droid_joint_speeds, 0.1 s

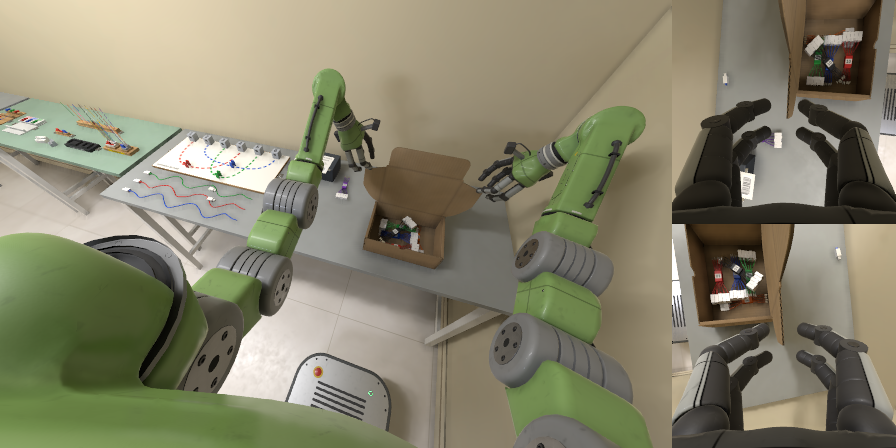R joints 15 56 22 39 83 -141 53, 711 -248 252, 18 41 -89, 98 -8 16, 30, tips 18 -23 147, 18 23 146, -18 23 147, -18 -22 146. L joints 3 47 35 36 76 -134 59, 711 124 252, 18 -42 -89, -98 -8 -16, 29, tips 18 23 147, 18 -22 147, -18 -23 147, -18 23 146. Torso joints 685. Base. Head 19 53. Camera 106 23 723, 56 19 -80, 32 -95 0

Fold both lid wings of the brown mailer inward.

[-0.02, 0.00, -0.07, 0.03, -0.08, 0.09, -0.07, 0.76, 0.000, 0.000, 0.000, 0.000, 0.000, 0.000, 0.000, 0.000, 0.000, 0.000, 0.000, 0.000, -0.02, -0.02, -0.04, 0.03, -0.05, 0.06, -0.04, 0.77, 0.000, 0.000, 0.000, 0.000, 0.000, 0.000, 0.000, 0.000, 0.000, 0.000, 0.000, 0.000, -0.001, 0.000, 0.000, 0.00, 0.00, 0.00]
